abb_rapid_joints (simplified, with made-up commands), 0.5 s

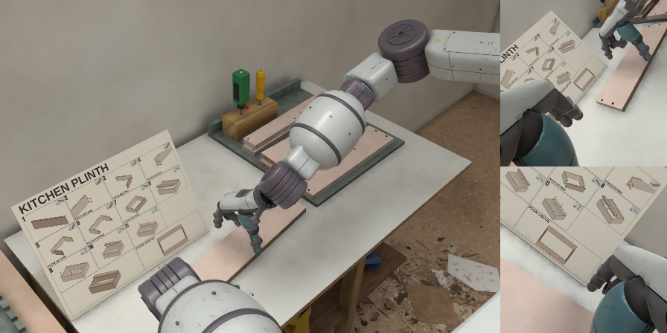R joints 90 13 -111 88 38 -70 103, 716 104 69, 1 0 -100, 99 -15 1, 78, tips 22 -9 153, 22 124 154, 8 55 93. L joints 98 74 -109 99 101 -33 -25, 641 421 167, 0 0 -100, -75 66 0, 119, tips 22 14 152, 30 -130 154, 6 -130 154. Torso joints 547. Base. Camera 190 902 1078, 40 -66 -63, -85 -52 0
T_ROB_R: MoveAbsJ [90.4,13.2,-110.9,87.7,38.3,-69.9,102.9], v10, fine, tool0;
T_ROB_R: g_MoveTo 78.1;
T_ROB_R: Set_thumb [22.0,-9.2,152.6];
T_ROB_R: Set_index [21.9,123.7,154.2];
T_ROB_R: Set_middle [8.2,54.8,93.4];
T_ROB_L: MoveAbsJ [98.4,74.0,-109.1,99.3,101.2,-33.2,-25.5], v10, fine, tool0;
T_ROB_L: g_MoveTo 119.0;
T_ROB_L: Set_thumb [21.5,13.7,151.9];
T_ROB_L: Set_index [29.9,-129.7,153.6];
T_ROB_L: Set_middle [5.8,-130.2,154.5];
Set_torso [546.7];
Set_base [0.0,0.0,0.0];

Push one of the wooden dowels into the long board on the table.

T_ROB_R: MoveAbsJ [97.6,24.1,-111.5,96.2,42.4,-58.9,88.4], v200, fine, tool0;
T_ROB_R: g_MoveTo 48.7;
T_ROB_R: Set_thumb [21.4,12.9,151.6];
T_ROB_R: Set_index [21.2,104.9,154.1];
T_ROB_R: Set_middle [8.1,54.4,93.6];
T_ROB_L: MoveAbsJ [98.4,74.0,-109.0,99.3,101.2,-33.2,-25.5], v10, fine, tool0;
Set_base [-0.1,-0.1,0.0];
